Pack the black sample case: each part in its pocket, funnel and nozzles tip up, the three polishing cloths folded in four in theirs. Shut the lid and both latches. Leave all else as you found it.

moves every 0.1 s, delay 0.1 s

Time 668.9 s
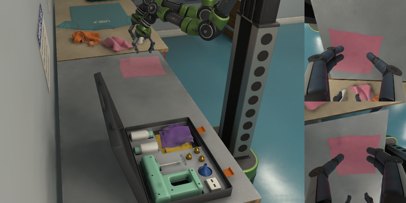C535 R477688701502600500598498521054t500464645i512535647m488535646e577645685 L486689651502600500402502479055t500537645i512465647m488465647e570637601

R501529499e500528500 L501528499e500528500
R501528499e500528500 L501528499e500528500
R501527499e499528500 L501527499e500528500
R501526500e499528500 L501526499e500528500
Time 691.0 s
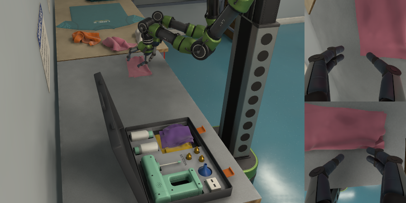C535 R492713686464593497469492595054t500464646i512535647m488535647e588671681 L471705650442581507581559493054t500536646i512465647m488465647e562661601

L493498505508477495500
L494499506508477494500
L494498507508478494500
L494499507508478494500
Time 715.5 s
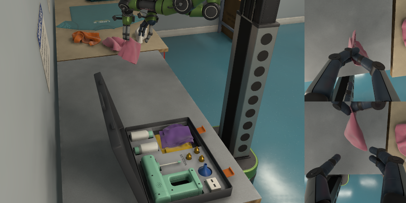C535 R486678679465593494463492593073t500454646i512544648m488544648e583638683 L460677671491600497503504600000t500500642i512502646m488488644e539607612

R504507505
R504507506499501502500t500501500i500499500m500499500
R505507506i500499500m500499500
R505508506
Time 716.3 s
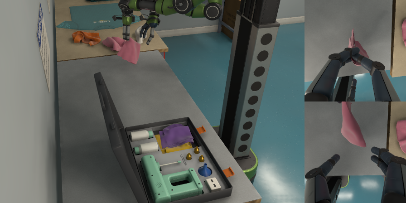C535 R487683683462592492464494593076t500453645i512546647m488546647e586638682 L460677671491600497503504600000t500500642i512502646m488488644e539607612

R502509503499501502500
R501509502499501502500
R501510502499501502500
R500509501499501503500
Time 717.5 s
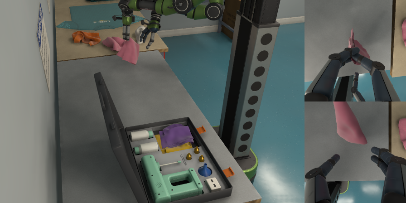C535 R487691685457590490465494594076t500453645i512546647m488546647e587638681 L460677671491600497503504600000t500499642i512502646m488488644e539607612

hold
hold
hold
hold
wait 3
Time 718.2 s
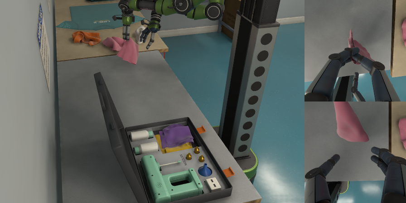C535 R487691686457590490465494594076t500453645i512546647m488546647e587638681 L460677671491600497503504600000t500499642i512502646m488488644e539607612

hold
hold
hold
hold
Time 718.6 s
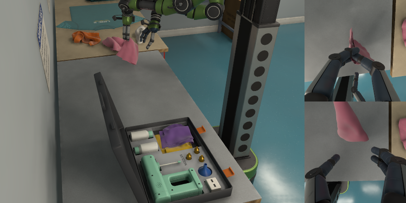C535 R487691686457590490465494594076t500453645i512546647m488546647e587638681 L460677671491600497503504600000t500499642i512502646m488488644e539607612

hold
hold
hold
hold
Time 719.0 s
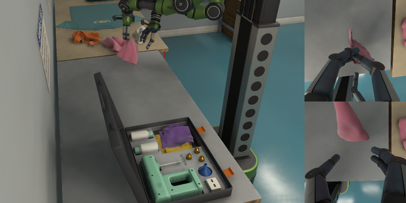C535 R487691686457590490465494594076t500453645i512546647m488546647e587638681 L460677671491600497503504600000t500499642i512502646m488488645e539607612

hold
hold
hold
hold
hold
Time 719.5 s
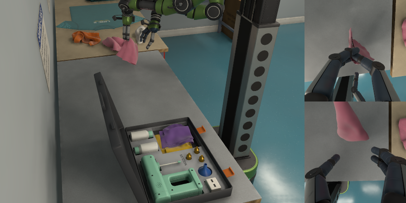C535 R487691686457590490465494594076t500453645i512546647m488546647e587638681 L460677671491600497503504600000t500499642i512502646m488488645e539607612

hold
hold
Rt500496500i500504500m500504500
R500500500t500492500i500508500m500508500
R498501500
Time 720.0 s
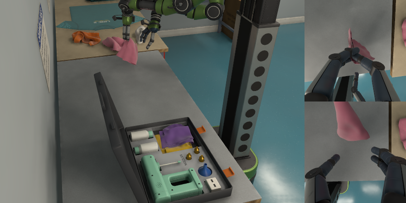C535 R487691686457590490465494594077t500453645i512546647m488547647e587638681 L460677671491600497503504600000t500499642i512502646m488488645e539607612

R496502500
R495502499
R495502499
R495502499
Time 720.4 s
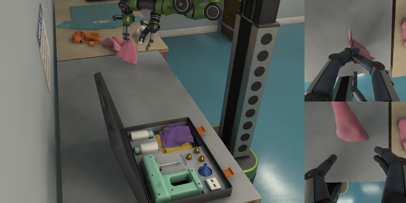C535 R486692686457590490465494594091t500446646i512553647m488554647e586638681 L460677671491600497503504600000t500499642i512502646m488488645e539607612

R494502499
R493502499
R492502499
R492502498
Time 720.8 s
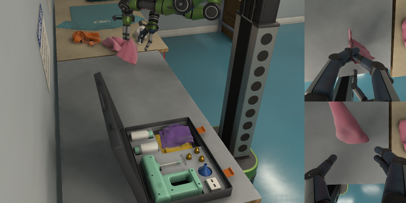C535 R484693686457590490465494594091t500445645i512553647m488554647e584638682 L460677671491600497503504600000t500499642i512502646m488488645e539607612

R491501497
R491501496
R490500496
R490501496
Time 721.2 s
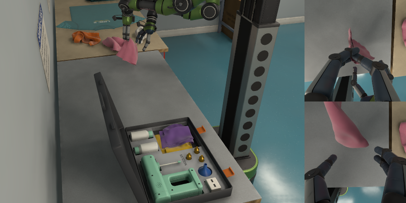C535 R480693685457590490465494594091t500445645i512553647m488554647e582638683 L460677671491600497503504600000t500499642i512502646m488488645e539607612

R489501496
R490500496
R490500497
R493500497
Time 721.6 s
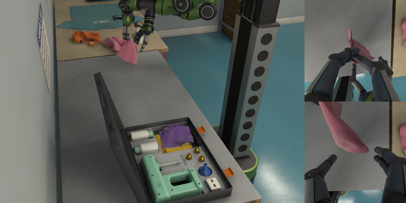C535 R477694684457590490466494594091t500445645i512553647m488554647e578638684 L460677671491600497503504600000t500499642i512502646m488488645e539607612

R495500498
hold
hold
hold
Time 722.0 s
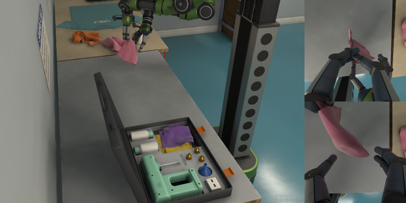C535 R474694683457590490465494594091t500445645i512553647m488554647e576639685 L460677671491600497503504600000t500499642i512502646m488488645e539607612

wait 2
R500500499500500501500
R500500499499500502500
R499501499499500503500
R498502499499500504500
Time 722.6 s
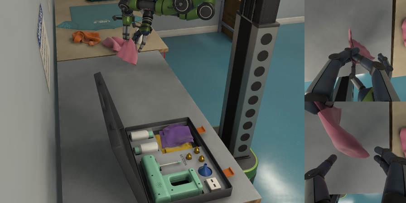C535 R474694683456589490466494594091t500445645i512553647m488554647e576639685 L460677671491600497503504600000t500499642i512502646m488488645e539607612

R498502500499500505500
R498503500499500506500
R497503499499500506500
R498503499499500506500
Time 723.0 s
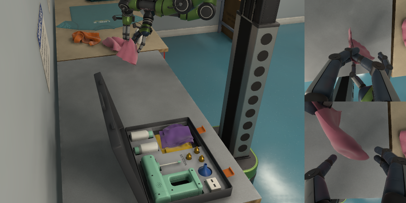C535 R473695683452587489466493594091t500445645i512553647m488554647e577639684 L460677671491600497503504600000t500499642i512502646m488488645e539607612

R498502499
R499501499499500503500
hold
R500500499500500502500
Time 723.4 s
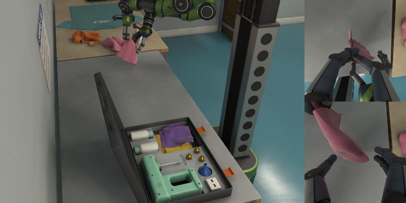C535 R472696683448584488466493594091t500445645i512553647m488554647e578638684 L460677671491600497503504600000t500499642i512502646m488488645e539607612

hold
hold
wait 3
Rt500505500i500495500m500496500
hold
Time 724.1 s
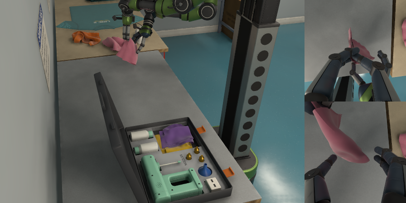C535 R472696683447584488466492594091t500445645i512553647m488554647e579638684 L460677671491600497503504600000t500499642i512502646m488488645e539607612

Rt500505500i500495500m500495500
Rt500505500i500495500m500495500
Rt500505500i500495500m500495500
Rt500505500i500495500m500495500
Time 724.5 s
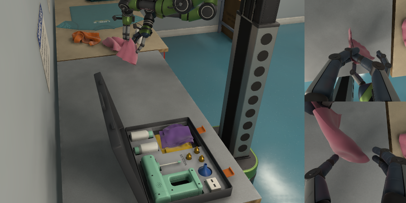C535 R472696683447584488466492594080t500451645i512548647m488549647e579638684 L460677671491600497503504600000t500499642i512502646m488488645e539607612

Rt500505500i500495500m500495500
Rt500505500i500495500m500495500
Rt500505500i500495500m500495500
Rt500505500i500495500m500495500
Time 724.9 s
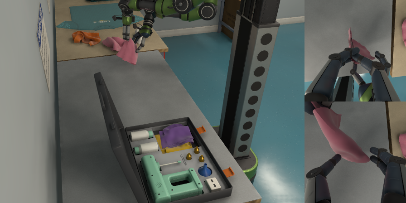C535 R472696683447584488466492594068t500457645i512542647m488543647e579638684 L460677671491600497503504600000t500499642i512502646m488488645e539607612

Rt500505500i500495500m500495500
Rt500505500i500495500m500495500
Rt500505500i500495500m500495500
Rt500505500i500495500m500495500
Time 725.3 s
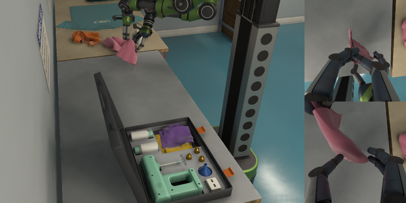C535 R472696683447584488466492594057t500463646i512536647m488537647e579638684 L460677671491600497503504600000t500499642i512502646m488488645e539607612

Rt500505500i500495500m500495500
Rt500505500i500495500m500495500
Rt500505500i500495500m500495500
Rt500505500i500495500m500495500
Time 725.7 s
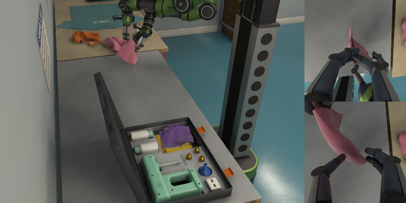C535 R472696683447584488466492594045t500469646i512531647m488532647e579638684 L460677671491600497503504600000t500499642i512502646m488488645e539607612

Rt500505500i500495500m500495500
Rt500505500i500495500m500495500
Rt500505500i500495500m500495500
Rt500505500i500495500m500495500
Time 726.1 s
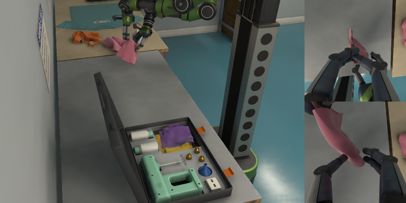C535 R472696683447584488466492594034t500475646i512525647m488526647e579638684 L460677671491600497503504600000t500499642i512502646m488488645e539607612

Rt500505500i500495500m500495500
Rt500505500i500495500m500495500
Rt500505500i500495500m500494500
Rt500505500i500495500m500494500
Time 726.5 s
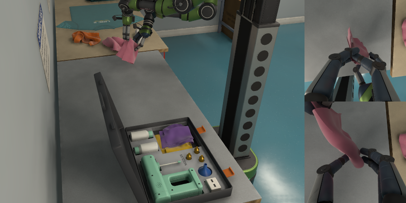C535 R472696683447584488466492594022t500481646i512519647m488520647e579638684 L460677671491600497503504600000t500499642i512502646m488488645e539607612

Rt500505500i500495500m500494500
Rt500505500i500495500m500494500
Rt500505500i500495500m500494500
Rt500505500i500495500m500494500
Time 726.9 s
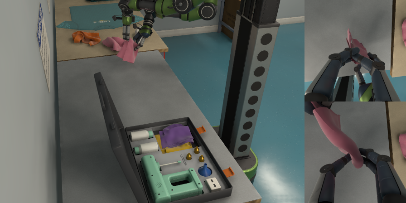C535 R472696683447584488466492594010t500487646i512514647m488514647e579638684 L460677671491600497503504600000t500499642i512502646m488488645e539607612

Rt500505500i500495500m500494500
Rt500505500i500494500m500494500
Rt500506500i500494500m500494500
Rt500507499i500493499m500493499
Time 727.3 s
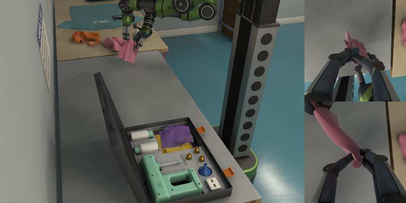C535 R472696683447584488466492594000t500491646i512509647m488508648e579638684 L460677671491600497503504600000t500499642i512502646m488488645e539607612

Rt500502499i500492499m500492499
Rt500510495i500492496m500491496
Rt500520490i500484492m500484492
Rt500530483i500478488m500478487
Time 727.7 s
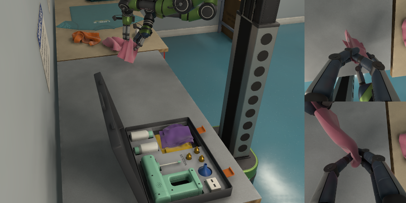C535 R472696683447584488466492594000t500490647i512507648m488506649e579638684 L460677671491600497503504600000t500499642i512502646m488488645e539607612

Rt500531481i500476487m500476486
Rm500476487
hold
hold
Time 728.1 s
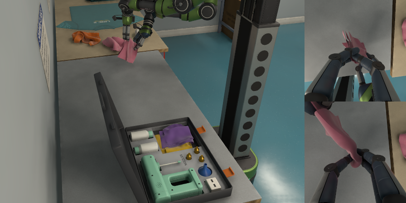C535 R472696683447584488466492594000t500492647i512506647m488505648e579638684 L460677671491600497503504600000t500499642i512502646m488488645e539607612

hold
hold
hold
hold
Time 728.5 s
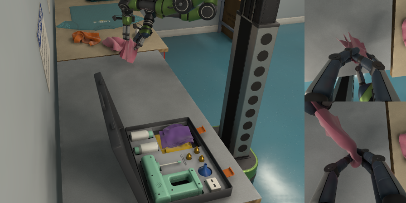C535 R472696683447584488466492594000t500492647i512506647m488505648e579638684 L460677671491600497503504600000t500499642i512502646m488488645e539607612

hold
hold
hold
hold
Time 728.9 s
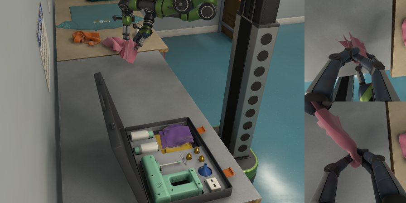C535 R472696683447584488466492594000t500492647i512506647m488505648e579638684 L460677671491600497503504600000t500499642i512502646m488488645e539607612

hold
hold
hold
R502498499
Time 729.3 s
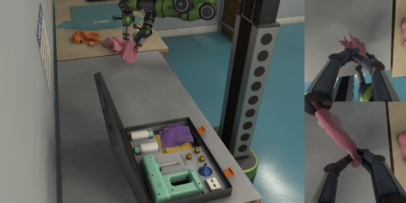C535 R472696683447584488466492594000t500492647i512506647m488505648e579638684 L460677671491600497503504600000t500499642i512502646m488488645e539607612

R503498499
R504498498
R504498498
R504498498
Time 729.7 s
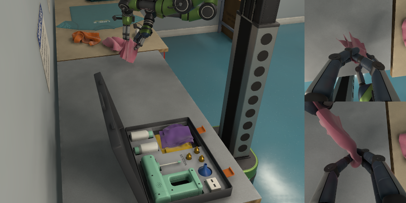C535 R472696683447584488466492594000t500492647i512506647m488505648e579638684 L460677671491600497503504600000t500499642i512502646m488488645e539607612

R504498499
R504498499
R504498498
R504498498
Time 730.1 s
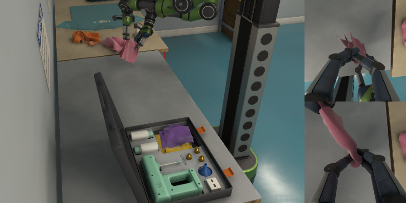C535 R473696683447584488466492594000t500492647i512506647m488505648e580638684 L460677671491600497503504600000t500499642i512502646m488488645e539607612

R504498498
R504498498
hold
hold
